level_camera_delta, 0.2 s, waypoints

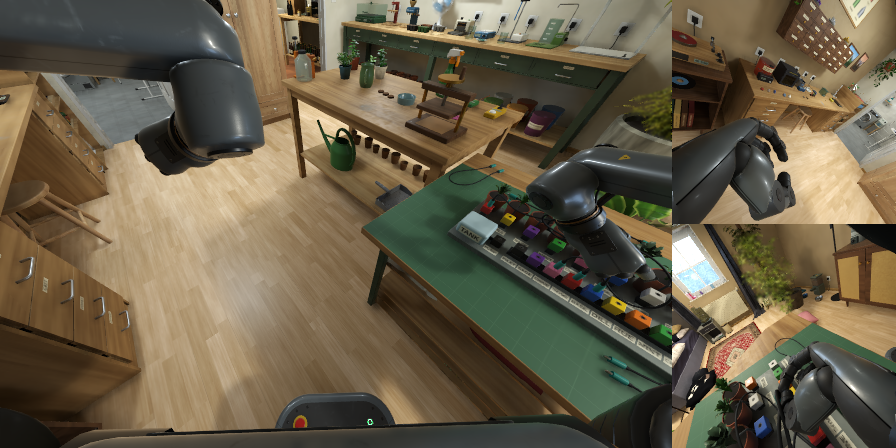R 576 376 241, 84 54 10, -4 23 -97, 0, tips 15 42 108, 24 50 109, 6 45 63, -14 43 56. L -254 182 371, -21 40 89, 90 -27 33, 5, tips 17 -31 108, 25 -61 109, 6 -44 75, -13 -40 66. Base. Head -1 47. Camera 527, 0 74 68, 100 0 0

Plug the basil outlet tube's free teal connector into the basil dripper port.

R498497500500500500500t503507496i500494496m500500500r500499501 L499500500500500500499t500500500i501500500m500500500r500500500 B500500500
